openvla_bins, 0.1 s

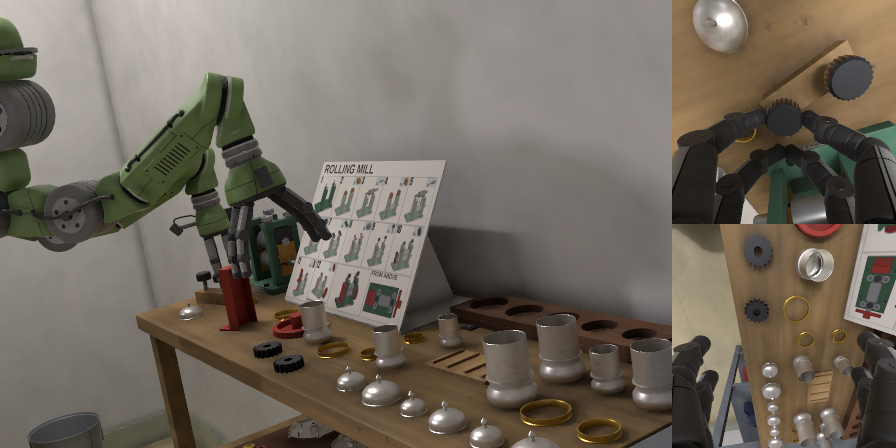R -86 42 1355, 37 92 10, 80 -37 47, 126, tips 18 -74 147, 18 74 147, -18 74 147, -18 -74 147. L -234 104 1869, 27 95 17, -15 -14 98, 28, tips 18 22 147, 18 -23 146, -18 -5 147, -18 7 147. Base. Camera 430, -17 -97 -16

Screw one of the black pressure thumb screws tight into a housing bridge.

128 128 128 128 128 128 255 128 128 128 128 128 128 128 128 128 128 128 128 128 128 128 128 128 128 19 128 118 121 128 140 116 128 139 114 128 117 114 128 128 128
